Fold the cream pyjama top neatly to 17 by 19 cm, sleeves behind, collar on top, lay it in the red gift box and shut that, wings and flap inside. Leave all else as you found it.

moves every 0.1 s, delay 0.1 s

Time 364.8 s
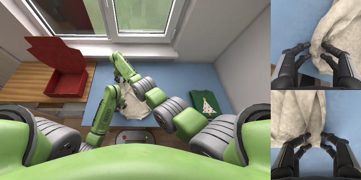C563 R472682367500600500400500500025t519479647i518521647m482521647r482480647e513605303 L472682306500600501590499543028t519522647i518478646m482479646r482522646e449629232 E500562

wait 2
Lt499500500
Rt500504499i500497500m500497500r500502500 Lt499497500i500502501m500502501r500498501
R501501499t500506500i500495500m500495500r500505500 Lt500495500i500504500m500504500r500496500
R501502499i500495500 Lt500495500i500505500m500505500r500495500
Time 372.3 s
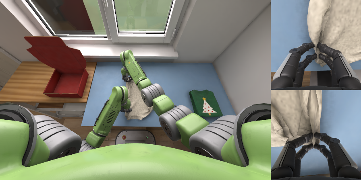C562 R485679368493600500400493500000t519487645i518502646m482501645r482486646e523613299 L483679302502600500600498495000t519507648i518491648m482499646r482515645e448627233 E500562

R500501500500500502500 L498501499500500502500
hold
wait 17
R502499499 L502499499t500467478m500537469
R504498499501500501500t500523488i500469477m500471478r500535479 L504499499t500474483i500537475m500530477r500465481
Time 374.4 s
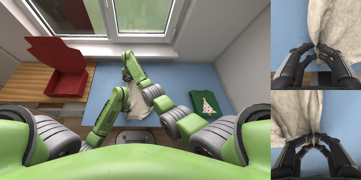C562 R484680368490600500400490500000t519487645i518502646m482501645r482486646e524614299 L482679302500600500600500495000t519507648i518491648m482499646r482515645e448627233 E500562

R505498499t500508496i500492492m500494493r500516493 L505499499t500492493i500515490m500508492r500483493
R505498499t500495501i500514500m500515501r500497500 L505498499t500509498i500494498m500486500r500501500
R505498499t500491502i500519501m500519502r500491501 L504498499t500512499i500489499m500483501r500505501
R504498499t500489503i500520502m500520502r500488502 L504499499t500513501i500487501m500483502r500508502
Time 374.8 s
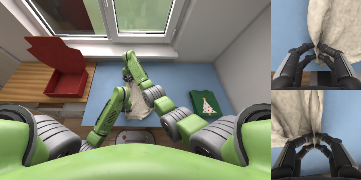C562 R486679368490599501401490499002t519488644i518506645m482506644r482489645e526615298 L484679302500600500600500495002t519509645i518491645m482494645r482513645e448627234 E500562

R504498499t500495501i500510501m500510501r500493501 L504499499t500507501i500492501m500491501r500505501
R505498499t500499500i500502500m500503500 L504498499t500501501i500498501m500497501
R505498499m500499500 L504498500t500499500i500501500m500502500r500499500
R504498498 L504499500t500494498i500510497m500510497r500491497
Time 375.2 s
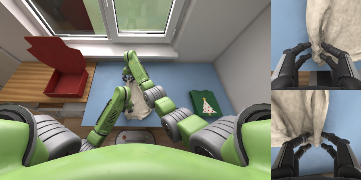C562 R488679368490599501401490499028t519478647i518523647m482522647r482478647e527616297 L486679302500600500600500495025t519520646i518480646m482480647r482520646e448627235 E500562

Lt500499500i500501500m500501500r500500501
Lt500501501r500502501
hold
hold
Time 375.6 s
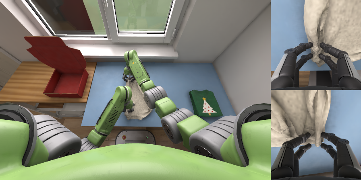C562 R489678368490599501401490499027t519478647i518522646m482521647r482478647e527616297 L486678302500600500600500495019t519518646i518483646m482483646r482517646e448627236 E500562

Li500499500m500499500
R502500499e501494501 L501498499e500494501
R505499500 L501496499e500494501
R508498500500501501500 L502495499
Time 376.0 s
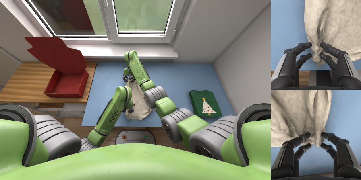C563 R489679368490599500401490499027t519478647i518522646m482521647r482478647e527616297 L486679302500600500600500495022t519519647i518481646m482481647r482519647e448627236 E500562

R510499499 L502493499
R510497499500500500500 L502490500
R510497499 L501490499
R509495500500500499500 L500491499
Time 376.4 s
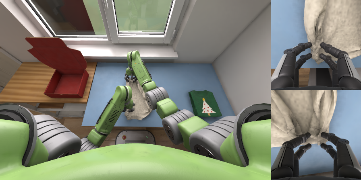C562 R493680368489599500401489500027t519478647i518522646m482521647r482478647e529617296 L487676302500600500600500495022t519519647i518481646m482481647r482519647e448626236 E500562

R509493499500500498500 L500491499
R508492498500500497500 L500491499
R507490499500500497500 L501490499
R506491499 L501491499
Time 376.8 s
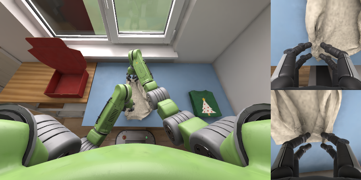C562 R497677368492600500400492500027t519478647i518522646m482521647r482478647e530617296 L487673302500600500600500495022t519519647i518481646m482481647r482519647e449624236 E500562

R505492499500500498500 L500493500
R503495499 L500496499
R501497499
hold
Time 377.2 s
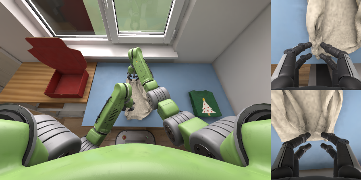C562 R499674368494600500400494500027t519478647i518522646m482521647r482478647e530616296 L487670302500600500600500495022t519519647i518481646m482481647r482519647e449623237 E500562

R500499499
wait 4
R500499498
hold
hold
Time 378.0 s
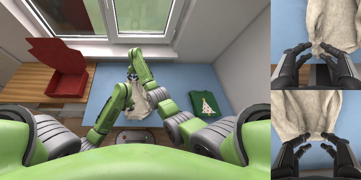C562 R498674368494600500400494500027t519478647i518522646m482521647r482478647e530616296 L487670302500600500600500495022t519519647i518481646m482481647r482519647e449623237 E500562

hold
R507496495500501500500 L499497505501499501500t500502500i500498500m500498500r500502500
R514492490 L497494512502499501500
R522488484501502499500 L496490520503499500500t500501500i500499500m500499500
R529484478502503498500 L495487526503498500500
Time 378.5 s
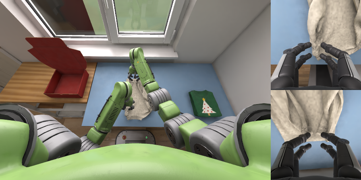C563 R501672366494600500400494501027t519478647i518522646m482521647r482478647e532617294 L486669304500600501600501496025t519521647i518480646m482480647r482520647e450623238 E500562

R533483473503503498500 L495486531504497500500
R533484469503503498500 L496488534505497500500
R531487467502503498500 L498491537504498500500
R528490465502503497500 L501494537503499500500
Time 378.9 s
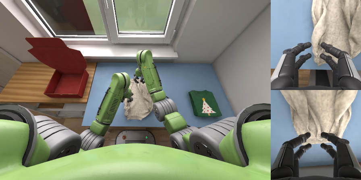C562 R514666355497600506400496505027t519478647i518522646m482521647r482478647e539622281 L484664318500600506600500499025t519521647i518480646m482480647r482521647e454622246 E500562

R524494464501505498500 L503496537
R521497463500506499500 L505497537
R520500460499508499500 L508498537
R518501458498509499500 L510498536
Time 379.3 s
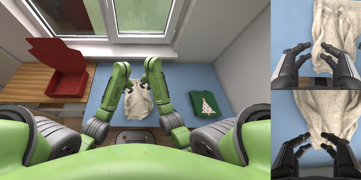C562 R525662340499600509401498512027t519478647i518522646m482521647r482478647e545625264 L485662335500600508600500500025t519521647i518480646m482480647r482521647e459620260 E500562

R516502456497509500500 L513498537
R514503454498509500500 L515499537
R511504456498509500500 L516499534
R508505459498508500500 L516499530
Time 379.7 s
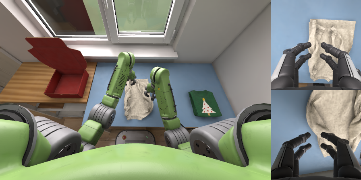C562 R532663322500600507403498525027t519478647i518522646m482521647r482478647e550627247 L490662352499600508600501500025t519521647i518480646m482480647r482521647e465617276 E500562

R505504468498506500500 L513499523
R503504477498504500500 L509500516
R501503487 L505500507
R500501495499501500500
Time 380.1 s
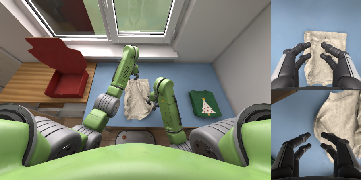C562 R535665308500600506406498534027t519478647i518522646m482521647r482478647e553628234 L496661362499600508600501500025t519521647i518480646m482480647r482521647e469614286 E500562

hold
hold
hold
hold
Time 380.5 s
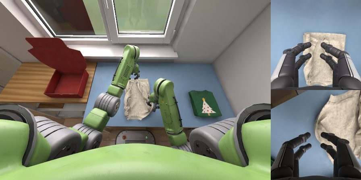C562 R535665307500600505406498535027t519478647i518522646m482521647r482478647e554628233 L496661363500600509600500500025t519521647i518480646m482480647r482521647e469614287 E500562

hold
R499500499
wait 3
R499501499t500501500i500499500m500499500r500501500 L506499500t500498500i500501500m500502500r500498500
R499502499t500509497i500489496m500488496r500511496 L514500502499500500500t500492497i500511496m500511496r500489496
R498504498500501500500t500503500i500498500m500498500r500502500 L523501504t500497500i500502500m500502500r500498500
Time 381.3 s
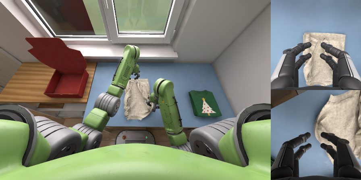C562 R535665307500600505406498535027t519479647i518521646m482521647r482478647e554628234 L497661363500600509600500500025t519520647i518480646m482480647r482520647e470614287 E500562

R497506497499502500500t500505498i500493498m500493498r500507498 L528502506499500500500t500495498i500507498m500507498r500493498
R497507497t500513495i500482493m500482493r500518493 L530503506499500500500t500488496i500516494m500516494r500484494
R497507497499501500500t500501500i500499500m500499500r500501500 L529504505499500500500t500502501i500498501m500498501r500502501
R497506497499502500500t500494502i500508503m500508503r500493503 L527505503499500499500m500492503
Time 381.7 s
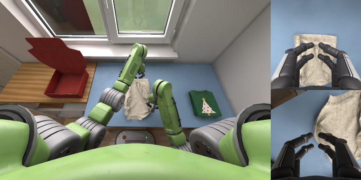C562 R534668306500600504407499536006t519488644i518510643m482510643r482490643e554629233 L509663366499600507600501500005t519511644i518490643m482491644r482510644e476610292 E500562

R497506496t500491503 L525505502498500499500
R497506497499501500500r500494502 L522507501
R497506497499501500500t500499501i500502501 L520509501499500499500i500498501
R496507497499502500500 L518515500498500499500
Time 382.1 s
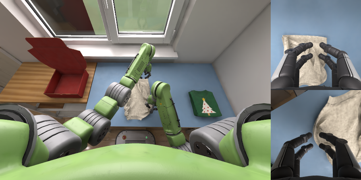C562 R532671305500600502408499538019t519482646i518517646m482517646r482483646e554631233 L520665367499600504600501500017t519517647i518484646m482483646r482516646e483607297 E500562

R496506497499502500500 L516518499498500499500
R497505497 L511517499498500499500
R498503498 L506513499
L502507499
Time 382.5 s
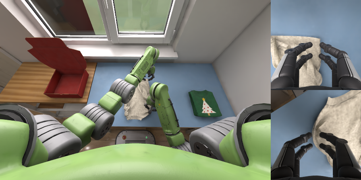C563 R531674304500600501408500540020t519482647i518518647m482518646r482482646e554632233 L527673367500600500600500500019t519517647i518483647m482483646r482517646e487605301 E500562

hold
hold
L499499499
hold
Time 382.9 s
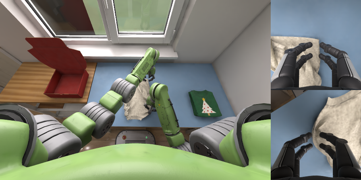C562 R531674304500600501408500540020t519482647i518518647m482518646r482482646e554632233 L528675367500600500600500500019t519517647i518483647m482483646r482517646e487605301 E500562

hold
R500502498 L500501499
R501504498 L501504498
R501507498500501500500 L501507498
R501509498 L501508498
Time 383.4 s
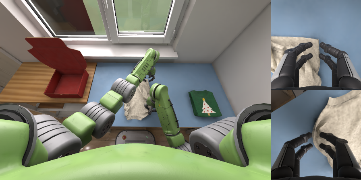C562 R532675304500600501409500540020t519482647i518518647m482518646r482482646e555632232 L528676367500600500600500500019t519517647i518483647m482483646r482517646e488606301 E500562

R501511498 L500509498
R500511499 L500510498500500501500
R499511499 L499510499
R499510499 L499509499
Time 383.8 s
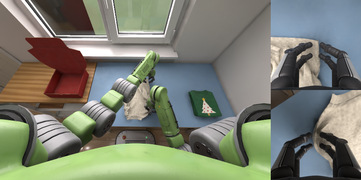C562 R532680303500600500409500541020t519482647i518518647m482518646r482482646e555634231 L528681367499600500600501500019t519517647i518483647m482483646r482517646e488606302 E500562

R499508499 L499508499
R500506499 L500505499
hold
R499501499 L499501499
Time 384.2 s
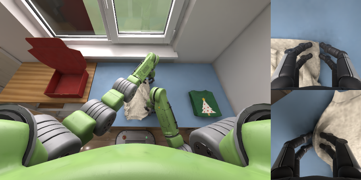C562 R532684303500600500409500541020t519482647i518518647m482518646r482482646e555636231 L529684367499600500600501500019t519517647i518482647m482483646r482517646e489606302 E500562

R499501499499500500500
Rm500500501
hold
Li500501500r500501501
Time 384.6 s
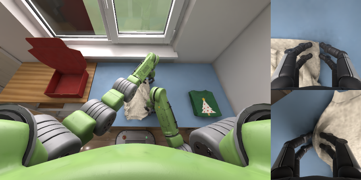C562 R532684303500600500409500541019t519482647i518518646m482517647r482482646e555636231 L529684367499600500600501500019t519517647i518483647m482483646r482518647e489606303 E500562

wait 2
Rm500501500 Lr500499500
Rt500505500i500496500m500496500r500504500 Lt500495500i500505500m500504500r500494499
Rm500495500
Rt500505500i500495500r500504500 Lt500495500i500505500m500505500r500494500
Rt500505500i500495500m500495500r500504500 Lt500495500i500505500m500505500r500495500
Rt500505500i500495500m500495500r500504500 Lt500495500i500506500m500505500r500495500
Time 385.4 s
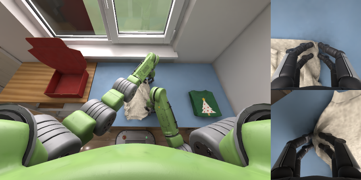C562 R532684303500600500409500541010t519488647i518514647m482514647r482486646e555636231 L529684367499600500600501500011t519512647i518485647m482486647r482512647e489606303 E500562

R501502499t500505500i500495500m500494500r500504500 L500502498t500495500m500505500r500494500
Rt500505500i500494500m500494500r500505500 Lt500495500i500507500m500506500r500494500
R501503499t500505500i500494500m500499499r500505500 Lt500495500i500501500m500506500r500494500
Rt500506499i500494499r500505500 Lt500495500i500500499m500507499r500494499
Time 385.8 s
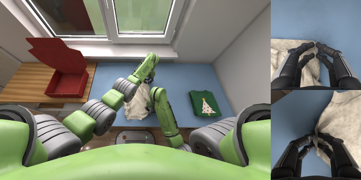C562 R532684304500600500409500541001t519493647i518510647m482511647r482491647e555636232 L529683367499600500600501500001t519506647i518489648m482490648r482507647e489606303 E500562

Rt500507499i500498499r500505500 Lt500496498i500508497m500508497r500493497
R501502498t500502499r500505500 Lt500485491i500526487m500526486r500476486
Rr500506500 Lt500475483i500540475m500540473r500463473
R500502499t500511495i500485494m500487495r500513494 Lt500470479i500545468m500545466r500457466
Rt500523488i500469483m500471485r500527482
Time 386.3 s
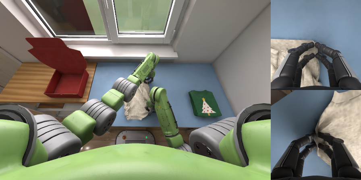C562 R532684303500600500409500541001t519495648i518511647m482513647r482495647e555636232 L528683367499600500600501500000t519504647i518489647m482490648r482506647e489606303 E500562

Rt500532479i500457470m500459472r500539468
Rt500532478i500456469m500458471r500540467
hold
hold
R500502499 Lt499472481
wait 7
Li500546467
hold
hold
Lt499474482
L498504498
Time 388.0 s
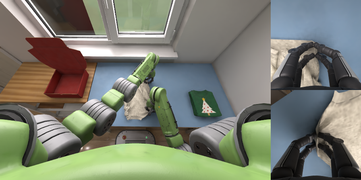C562 R532684304500600500409500541000t519496647i518511647m482512646r482496647e555636232 L529683367499600501600501500000t519500644i518488648m482490647r482505647e489606303 E500562

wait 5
R499500498500498500500 L497502498
R499498498500497500500 L496500498
R497495498500496499500 L496498499
R496493497501495499500 L496496499
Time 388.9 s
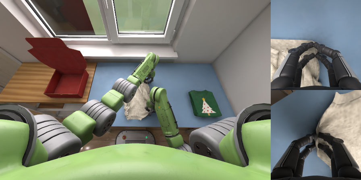C562 R532683303499600500408500539000t519497647i518511647m482512646r482496647e555635231 L528683367499600500600501500000t519500644i518488648m482490647r482505647e488606302 E500562

R496492496501494500500i500457469 L496494499500500499500
R496492496500494500500 L496493499
R496492497500494499500 L496492499
R496493497500494499500 L496493499
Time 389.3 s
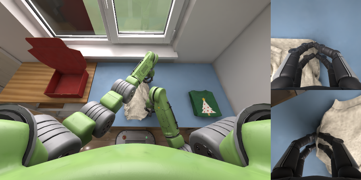C562 R530680302500600500405500530000t519497647i518511647m482512646r482496647e556634231 L527681367500600500600500500000t519500644i518488648m482490647r482505647e487607301 E500562

R497494498500495500500 L497495499
R497495498500497500500 L498495500
hold
R499499499500499500500
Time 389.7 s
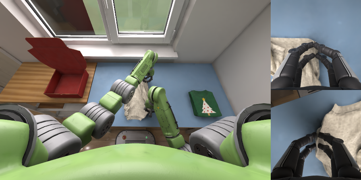C562 R529678301500600501403500524000t519497647i518511647m482512646r482496647e556633231 L526679367500600500600500500000t519500644i518488648m482490647r482505647e487607301 E500562

hold
hold
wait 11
R498499499500499499500 L498498499500500499500
R497498498500498499500 L497498499500500497500
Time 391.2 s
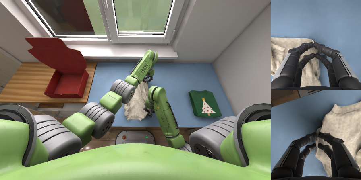C562 R529678301500600500403500524000t519497647i518511647m482512646r482496647e556633231 L526679367500600500600500500000t519500644i518488648m482490647r482505647e487607301 E500562

R495497498500497499500 L495497499500500495500
R493497498500496498500 L494496500500500494500
R492497497499495497500 L493497499500500493500
R492498497499494497500 L492497499500500493500m500544467
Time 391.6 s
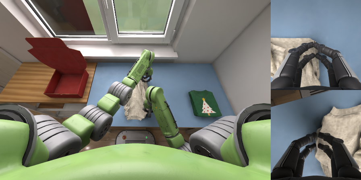C562 R527677301503600500402503518000t519497647i518511647m482512646r482496647e556632232 L524678367508600500600492500000t519500644i518488648m482491647r482506647e483610299 E500562

R491498498500494498500 L492498500500500492500
R491499498500494498500 L492498500500500492500
R492499498499495497500 L492499499500500492500
R492500498499495496500 L492500499500500492500
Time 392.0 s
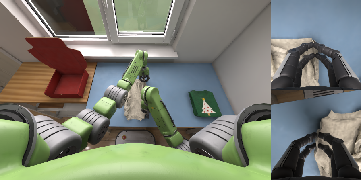C562 R524676300507600500401507509000t519497647i518511647m482512646r482496647e556632234 L522677367519598500598481500000t519500644i518488648m482491647r482506647e478614297 E500562

R492501498500495496500 L493501500500500492500
R492502498500495496500 L492502500500500492500
R492503498499496495500 L492502500500500492500e489510497
R492504498499496495500 L492503499500500493500
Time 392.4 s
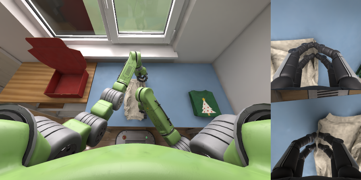C562 R521677299513599500401513502000t519497647i518511647m482512646r482496647e555631237 L519678367531595500595469500000t519499644i518488648m482491647r482505647e473617295 E500562

R493504499499496496500 L494502500500500494500
R494504498500496497500t500530479 L496501500500500496500
R496503498500497497500 L498501499500500497500
R497502499500498498500 L498500499
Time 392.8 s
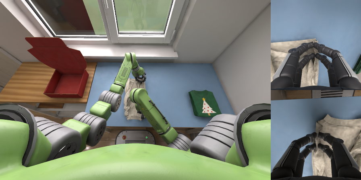C562 R518678299520598500402520496000t519497647i518511647m482512646r482496647e554630240 L517678367538592500592462500000t519499644i518488648m482491647r482505647e469622294 E500562

L498500499500500499500
hold
R500500499 L500499499
hold
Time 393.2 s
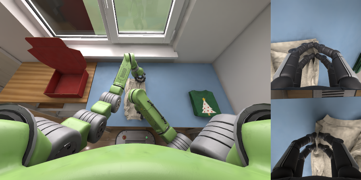C562 R518679299521598500402521495000t519497647i518511647m482512646r482496647e553630241 L517679367539592499592461500000t519499644i518488648m482491647r482505647e469625294 E500562

hold
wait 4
R499500499 L498500499
R499501498500501500500 L496502499
R499502498500502499500 L496502499500499501500
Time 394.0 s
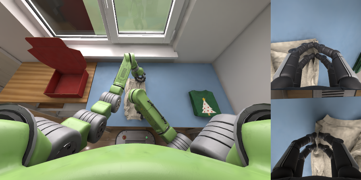C562 R517679299521598500402521495000t519497647i518511647m482512646r482496647e553630241 L516679367539592499592461500000t519499644i518488648m482491647r482505647e468625294 E500562

R498502499501502499500 L496501500
R498501499501502500500 L496501500501500501500
R498501499500502500500 L496502500
R499501499500502500500
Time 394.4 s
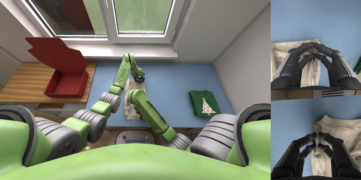C562 R517680299521598500402521498000t519497647i518511647m482512646r482496647e553631241 L515680367538592500592462500000t519499644i518488648m482491647r482505647e468626294 E500562

hold
hold
R498499499m500459472r500539468 L498499499t500476483i500545467m500544468r500458467
R497499499t500520487i500467480m500469482r500529479 L496499499t500485490i500535478m500533478r500469478
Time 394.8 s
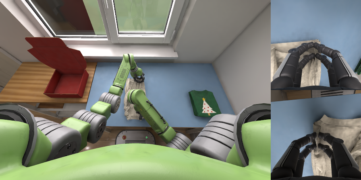C562 R517680299521598500402521500000t519497647i518511647m482512646r482496647e553631241 L514680368538593500593462500000t519499644i518488648m482491647r482505647e468626293 E500562

R496499499t500500496i500490494m500490495r500505494 L496499499t500504499i500512492m500510493r500493493
R496499499t500485500i500507499m500506500r500487499 L496499500t500518502i500494498m500492499r500512499
R496499499t500484500i500511500m500510501r500485500 L496498500t500520503i500490499m500488500r500515500
R496498499t500485501i500514502m500512502r500484501 L496498499t500518502i500488501m500486501r500516501
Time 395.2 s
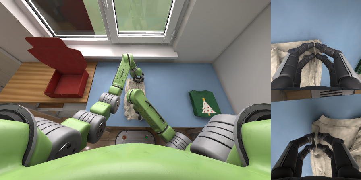C562 R515680299521598500402521500002t518492645i518509645m482510645r482492645e552631242 L513680368538593500593462500001t519507644i518490646m482491645r482508645e467626293 E500562

R496498499t500495500i500506501m500506501r500493501 L496499499t500506501i500494501m500493501r500507501
R496499499 L496499499t499500500m500499500r500501500
R496499499t500502500r500501500 L496499499t500497500
R496498499m500499500 L496499499i500501500m500501500r500499500
